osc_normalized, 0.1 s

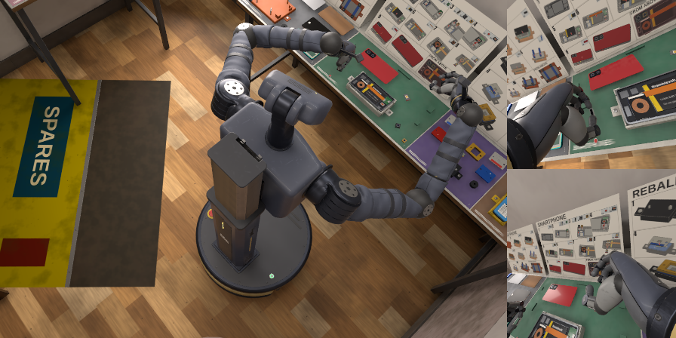R 670 -155 962, 4 83 -56, 100 -6 0, 10, tips 18 29 106, 18 65 108, 7 44 74, -10 40 66, -22 39 59. L 565 132 849, 2 -14 -99, -99 -17 0, 7, tips 17 -31 106, 18 -62 108, 7 -44 66, -10 -41 60, -22 -41 54. Base. Camera -410 -322 2164, 30 27 -92, 72 -69 4

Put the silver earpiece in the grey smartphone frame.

[0.000, 0.000, 0.000, 0.000, 0.000, 0.000, 0.80, 0.000, 0.000, 0.000, 0.000, 0.000, 0.000, 0.000, 0.000, 0.000, 0.000, 0.000, 0.000, 0.000, 0.000, 0.000, -0.012, -0.096, 0.060, -0.001, 0.011, -0.045, 0.90, 0.000, 0.000, 0.000, 0.000, 0.000, 0.000, 0.000, 0.000, 0.000, 0.000, 0.000, 0.000, 0.000, 0.000, 0.000, 0.000, 0.000, 0.000]
